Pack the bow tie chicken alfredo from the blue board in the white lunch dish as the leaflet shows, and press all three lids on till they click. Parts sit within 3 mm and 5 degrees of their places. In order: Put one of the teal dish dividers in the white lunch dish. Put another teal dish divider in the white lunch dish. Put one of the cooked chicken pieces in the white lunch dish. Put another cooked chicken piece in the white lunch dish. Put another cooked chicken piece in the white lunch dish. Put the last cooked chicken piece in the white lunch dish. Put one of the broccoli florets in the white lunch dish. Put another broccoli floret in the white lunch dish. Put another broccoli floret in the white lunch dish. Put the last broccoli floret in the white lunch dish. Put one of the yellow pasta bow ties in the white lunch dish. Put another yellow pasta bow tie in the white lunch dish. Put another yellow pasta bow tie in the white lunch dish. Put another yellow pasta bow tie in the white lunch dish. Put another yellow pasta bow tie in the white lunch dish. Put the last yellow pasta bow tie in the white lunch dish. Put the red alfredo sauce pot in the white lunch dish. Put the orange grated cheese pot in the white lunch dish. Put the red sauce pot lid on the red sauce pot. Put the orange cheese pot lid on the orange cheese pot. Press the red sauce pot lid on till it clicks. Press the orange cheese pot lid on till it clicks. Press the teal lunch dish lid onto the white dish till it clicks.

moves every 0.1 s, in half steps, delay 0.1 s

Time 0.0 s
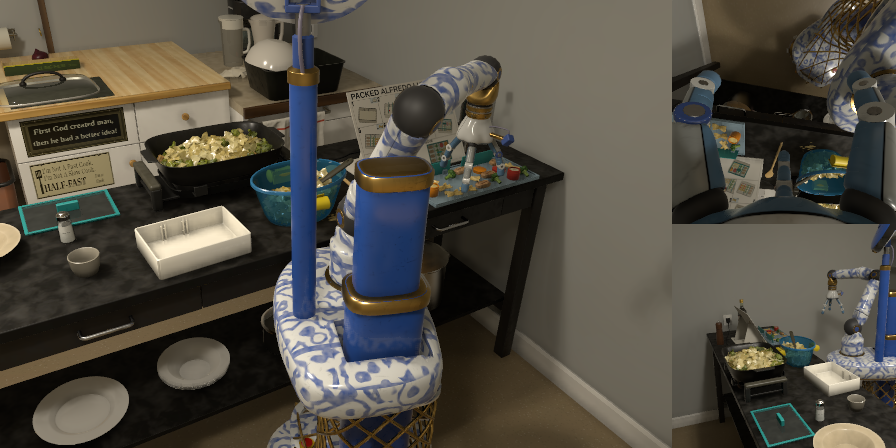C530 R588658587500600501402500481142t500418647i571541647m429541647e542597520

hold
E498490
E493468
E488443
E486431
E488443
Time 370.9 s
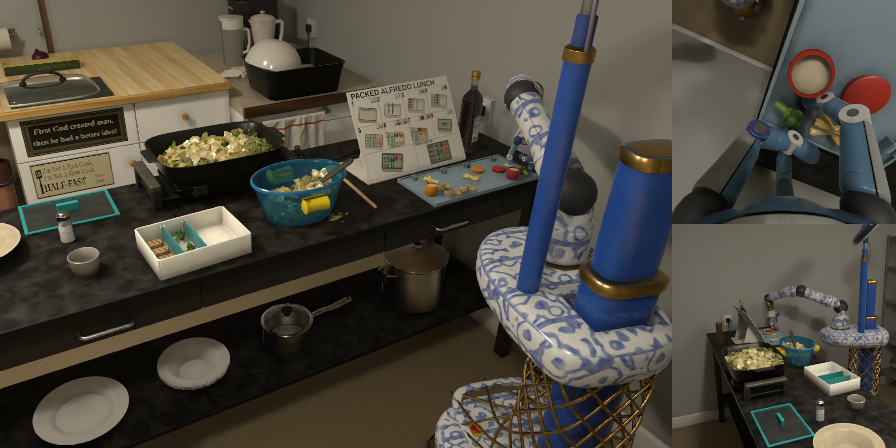C530 R666710709506599484464517592046t500529602i528516647m472516647e632629646

Rm503498501
Ri496498500m504498500
Ri496498500m504498500
Ri495498500m504498500
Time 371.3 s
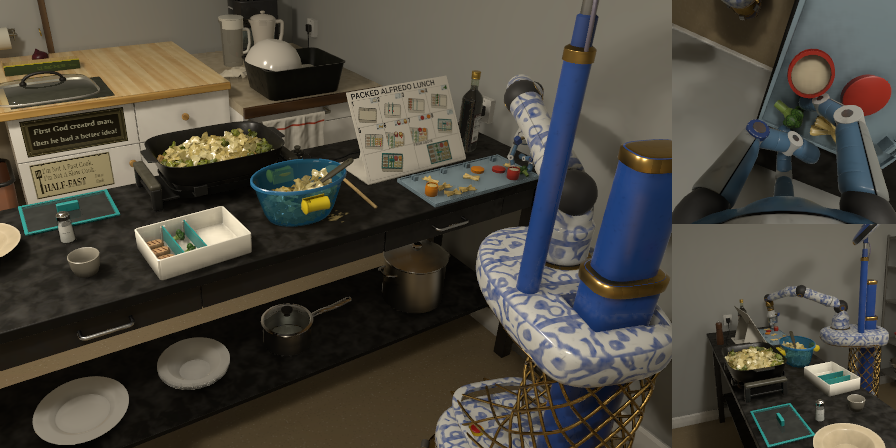C530 R666710709506599484464517592040t500529602i524513648m476514648e632629646

Ri495497499m505497500
Ri495497499m505497499
Ri494497499m506497499
Ri494499499
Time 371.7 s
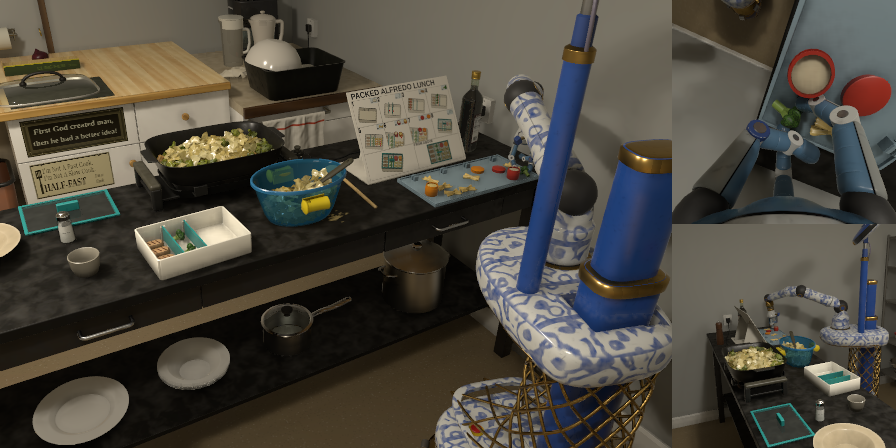C530 R666710709506599484464517592036t500529602i522511648m478511648e632629646

Rm505499499
hold
R500494498
R496464498500504500500
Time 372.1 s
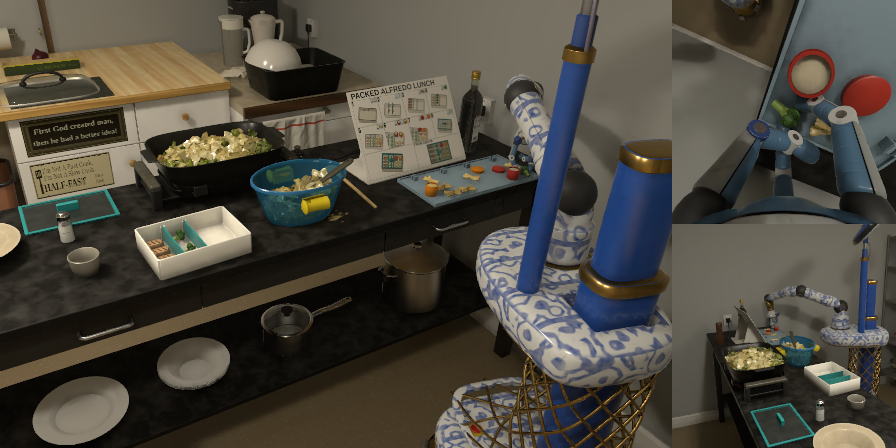C530 R666709709506599484464517592036t500529602i521511648m478511649e631629646

R488432496500510500500
R474414489500526500500e486468484
R462410483498544498500e480466478
R452414479498558500500e482464476
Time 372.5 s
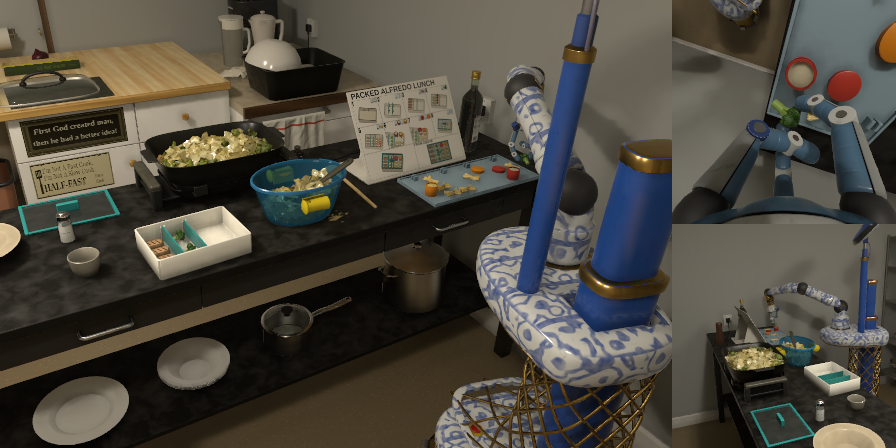C530 R661693707504599483481517597036t500529602i521511648m478511649e629622642

R450418477498564500500
R450420477500566500500
R448418477500568500500
R448418475498564500500
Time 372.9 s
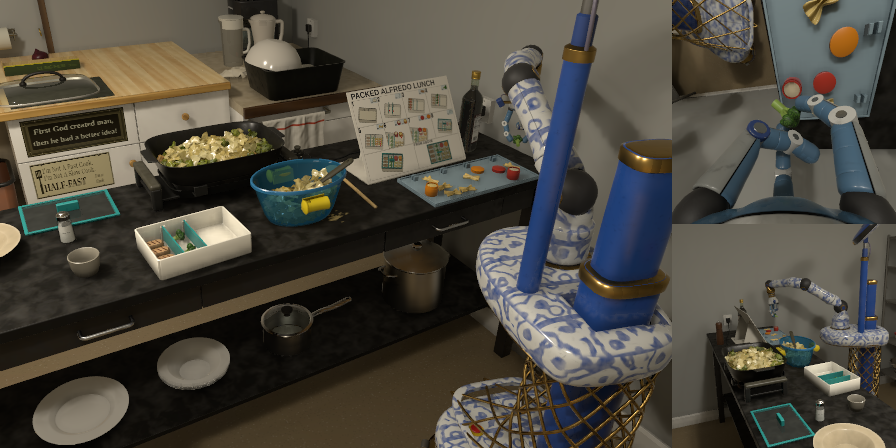C530 R650676702495599484528516594036t500529602i521511648m478511649e625613635

R450424477498554500500
R460438481498540500500
R472456487498526500500
R486478494498512502500
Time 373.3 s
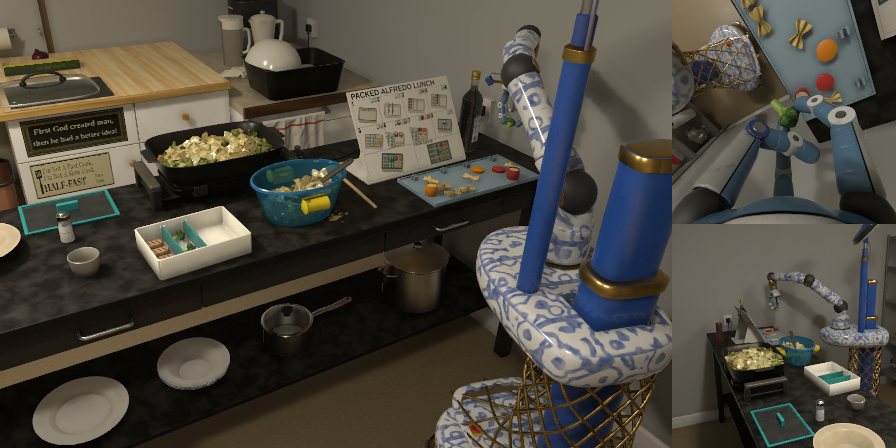C530 R641662697491599486556517581035t500529602i520511648m479511649e622608629

R496492498500504502500
hold
R500500500
hold
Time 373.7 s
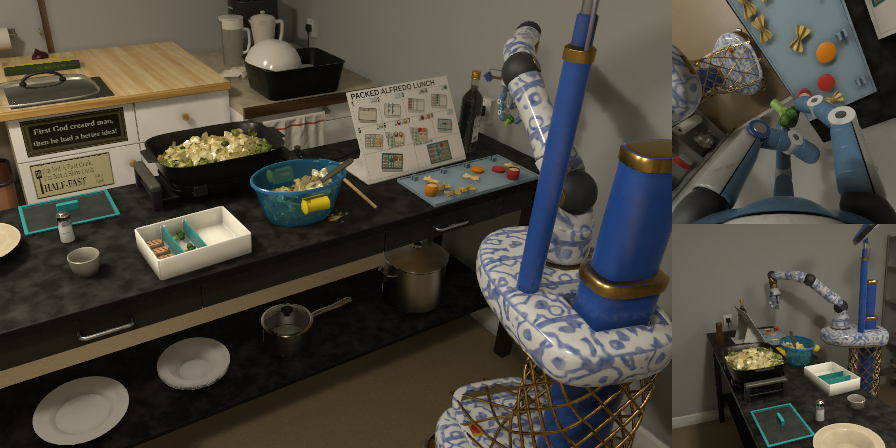C530 R641661697490598486557517580035t500529602i520511648m479511649e622607629

hold
hold
B500501501
B501505504
B502512508
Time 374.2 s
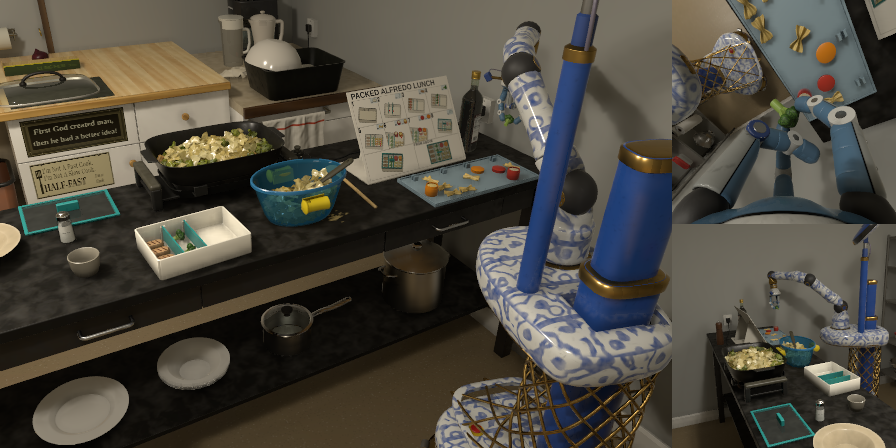C530 R640661697490598486557518580035t500529602i520511648m479511649e621607629

B502519513
B503524517
B504530522
B505536526
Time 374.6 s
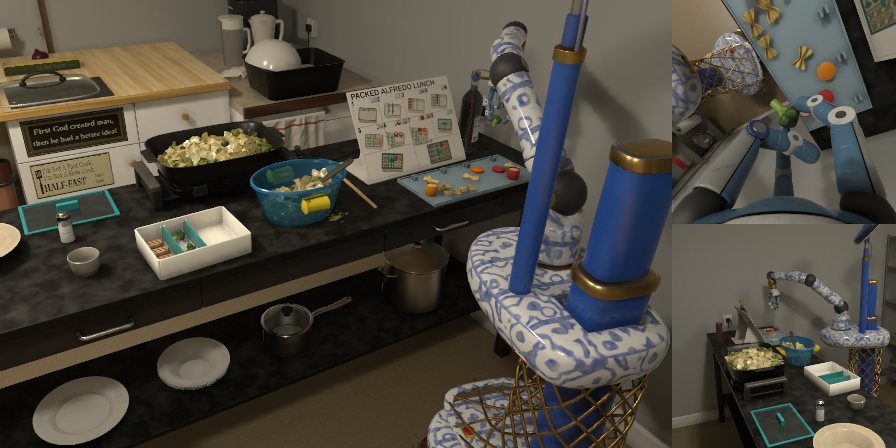C530 R626661696490598485554518583035t500529602i520511648m479511649e607607626

B505542530
B505546533
B505551536
B506555539
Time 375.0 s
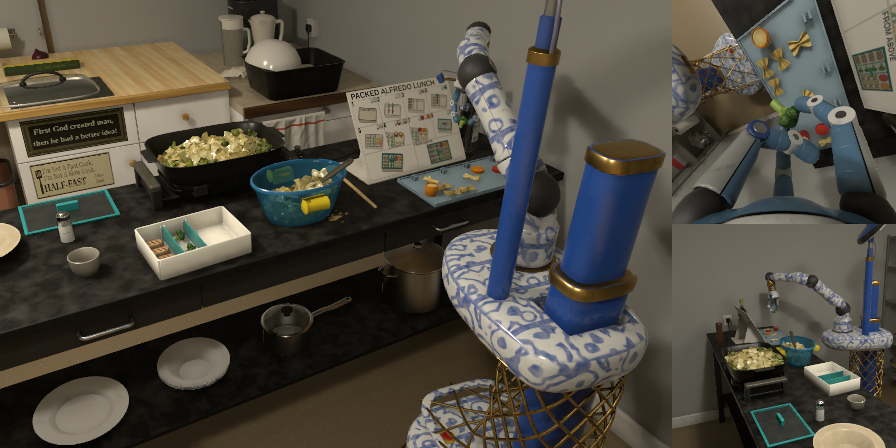C530 R590661690492598484545518588035t500529602i520511648m479511649e582607619

B507558541
B507560543
B506563545
B506565546
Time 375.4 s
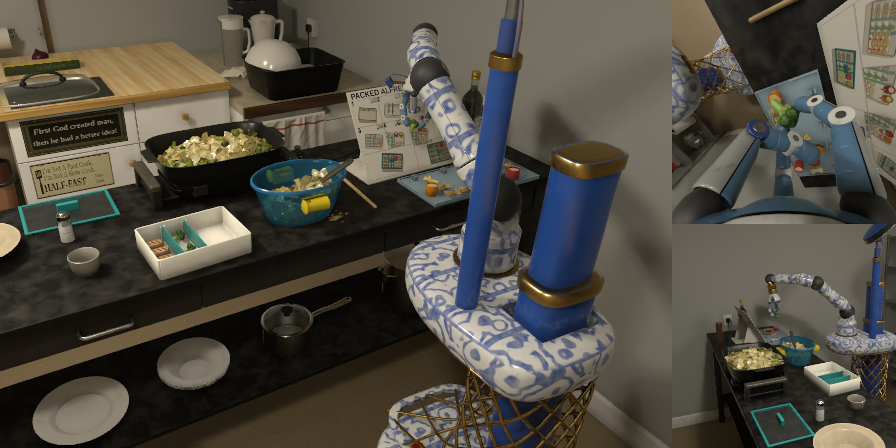C530 R554661679494598484535518592035t500529602i520511648m479511649e549607606

B507565547
B507564547
B507565547
B506564545
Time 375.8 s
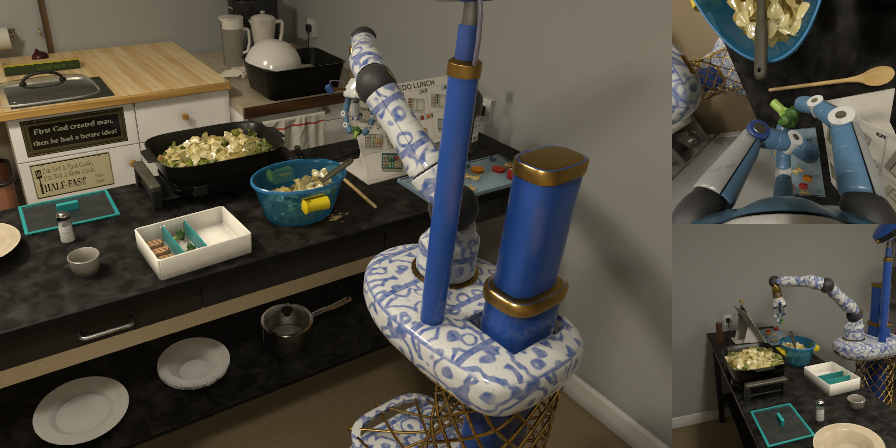C530 R510661660496598483522518596035t500529602i520511648m479511649e515607588

B506562544
B506560542
B506556540
B506553538
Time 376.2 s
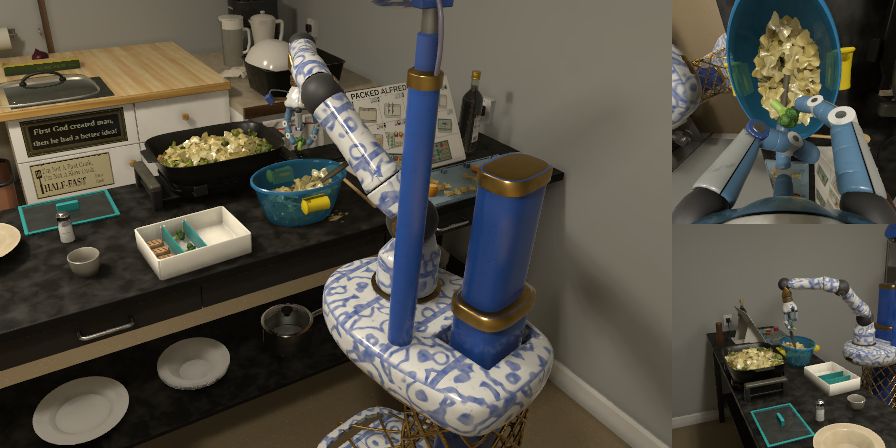C530 R472661637498598483509518598035t500529602i520511648m479511649e487607567

B506548535
B505544532
B505539528
B504534524
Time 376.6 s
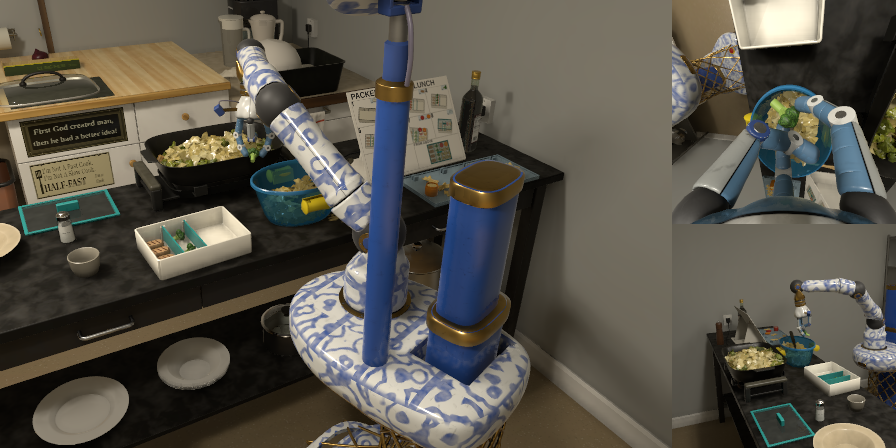C530 R445661617500598482499518598035t500529602i520511648m479511649e468607548

B504528519
B503522515
B502515511
B501509507
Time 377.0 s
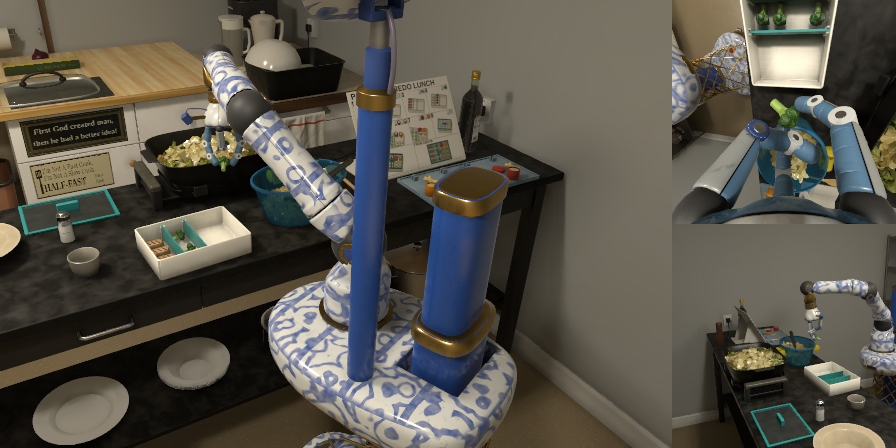C530 R430661603501598483494517598035t500529602i520511648m479511649e459607539

hold
hold
hold
hold
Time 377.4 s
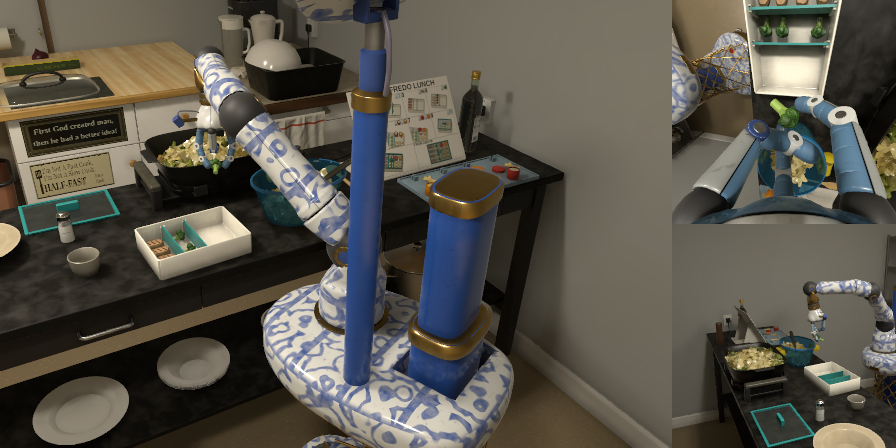C530 R429661602501598483493518598035t500529602i520511648m479511649e458607538

hold
R483522489510514500500
R466544476521530499500
R455556467532542495500
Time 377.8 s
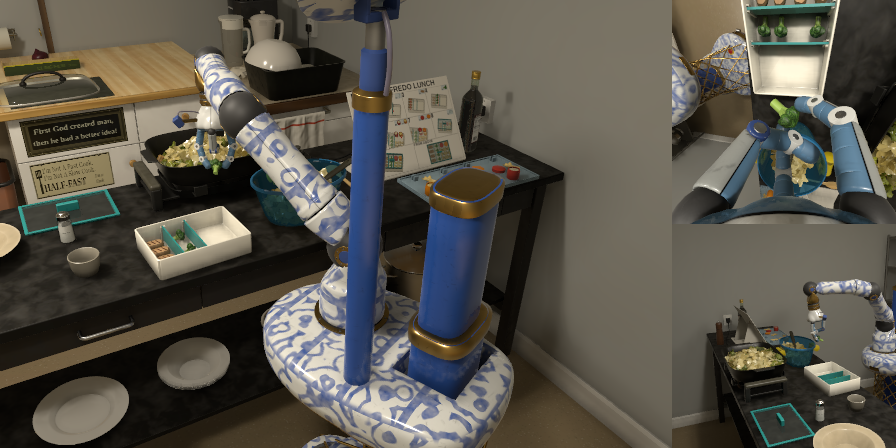C530 R427665601500599487500513599035t500529602i520511648m479511649e456606531

R454558468537550491500
R452558470540552488500e448534401
R452556470541554484500
R451556469539554480500
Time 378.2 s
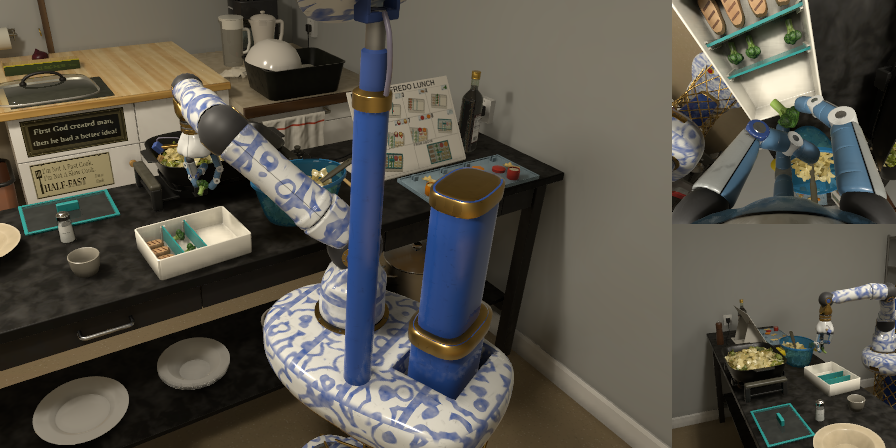C530 R417677595506599511535487593035t500529602i520511648m479511649e446612512

R452556470536554477500
R448560472533552475500
R448560472528548474500
R459552478519536479500
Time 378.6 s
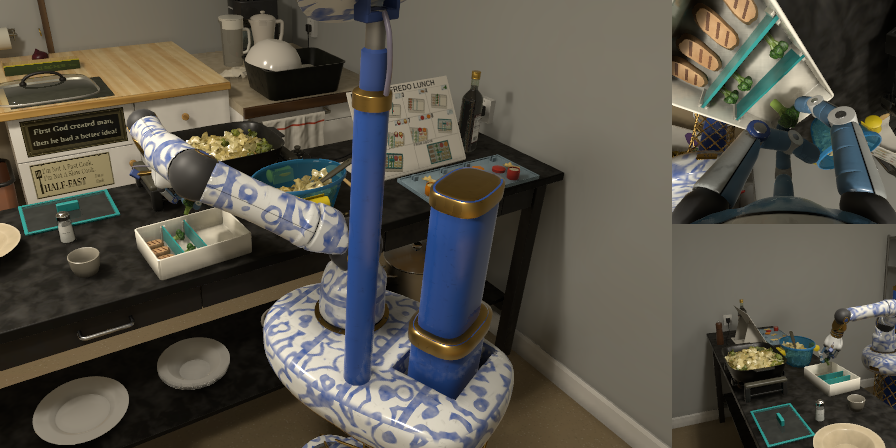C530 R407689589530591528562459567035t500529602i520511648m479511649e435633506

R474536485511524486500
R488518493
hold
R500500500
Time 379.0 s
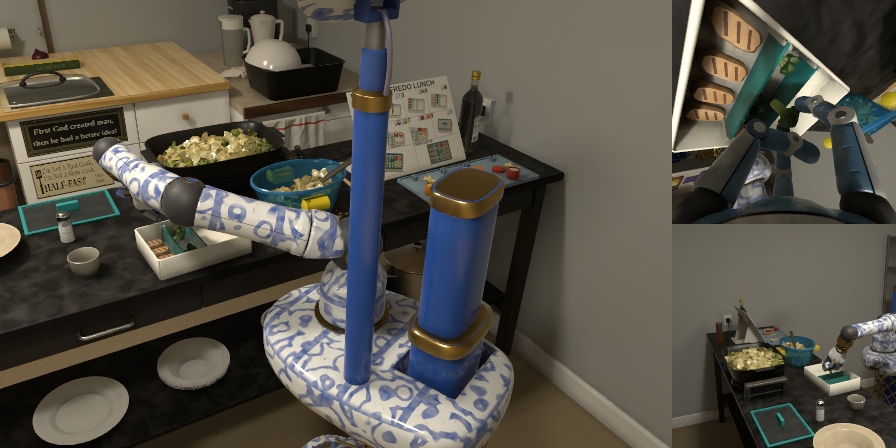C530 R402695586543586529567448554035t500529602i520511648m479511649e432641509

hold
hold
hold
R503530500505504504500
R503558500506508505500
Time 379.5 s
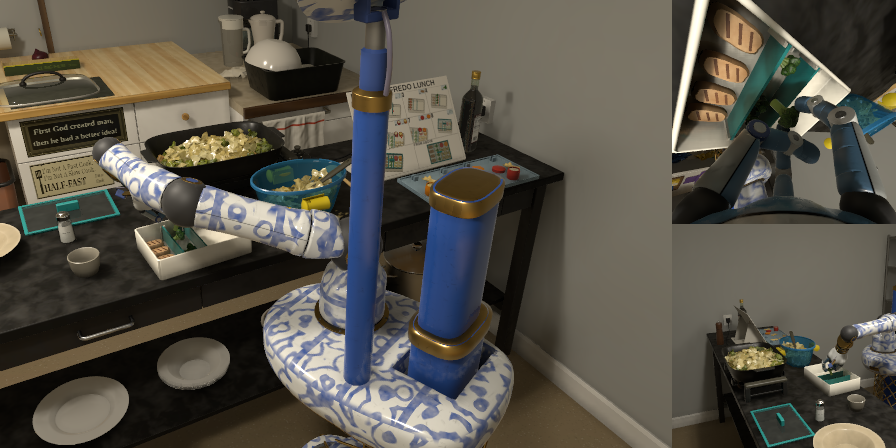C530 R402696586542586529567449554035t500529602i520511648m479511649e432642508

R498560499505506504500e493538487
R494542498e495528493
R494528495
R494520495
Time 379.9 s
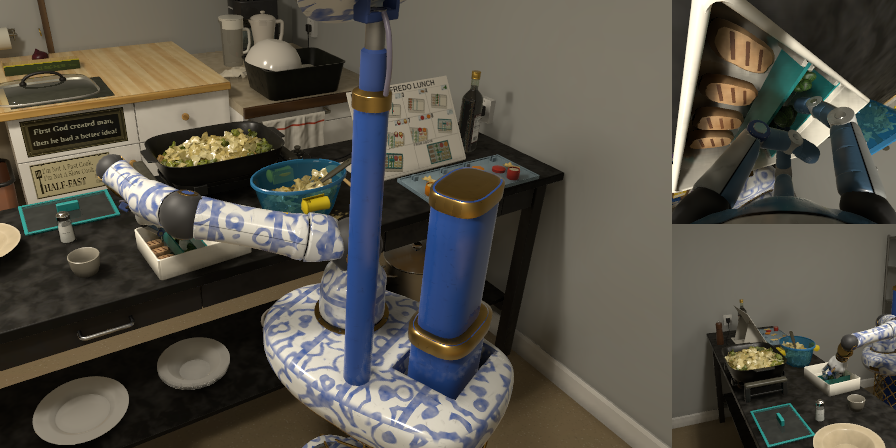C530 R402707586541586530570449550033t500529602i519511648m480511648e431647507

hold
R497502498i497498499m503498499
Rm503497499
hold
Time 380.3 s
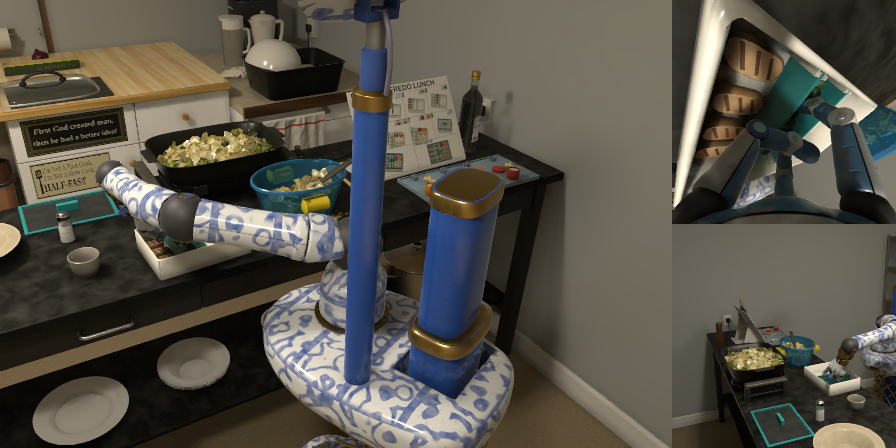C530 R402709585541586530570449550034t500529602i519513648m480512649e431648507

hold
Ri504502500m497502500
Ri503502499m496502500
Ri503502499
Ri503501500
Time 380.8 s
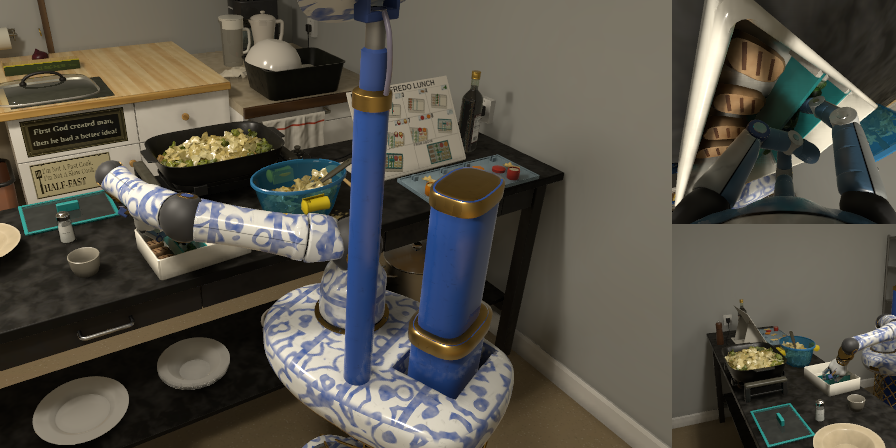C530 R401709585541586530570449550038t500529602i522514648m477514649e431648507

Ri502500500m499500499
R500500500i502500499m499500499
hold
Rm500500499
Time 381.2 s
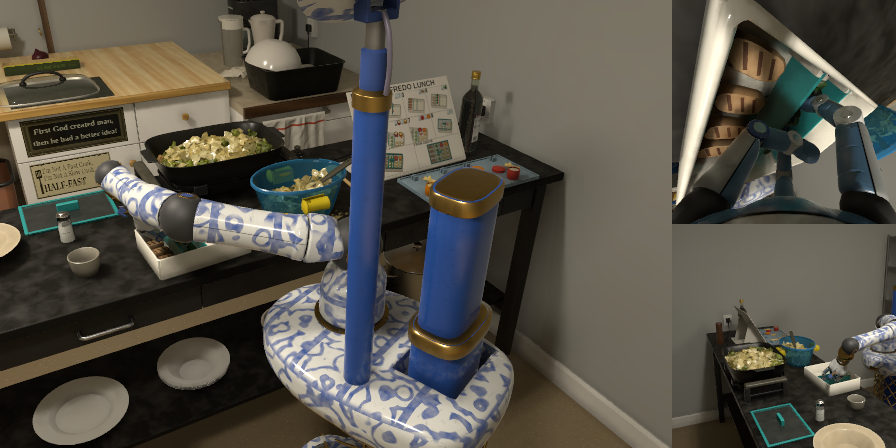C530 R401709585541586530570449550041t500529602i524514647m476514648e431648507

Rm500500499
hold
hold
hold
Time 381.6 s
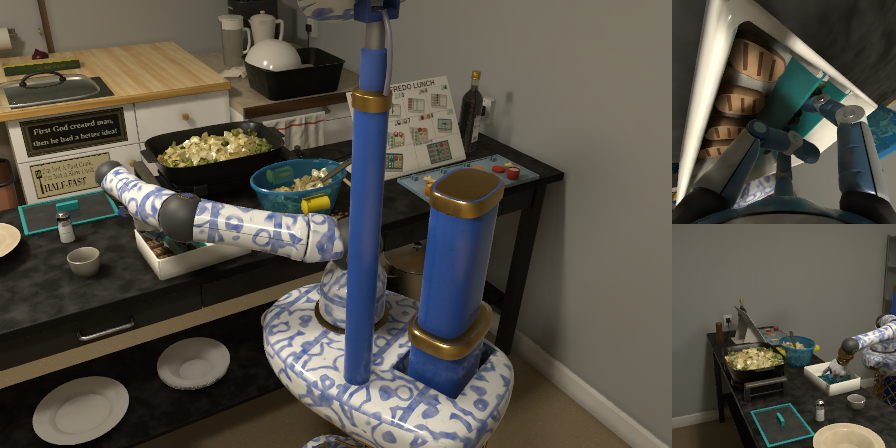C530 R401709585541586530570449550041t500529602i524515647m476514647e431648507

hold
hold
R498498499
hold
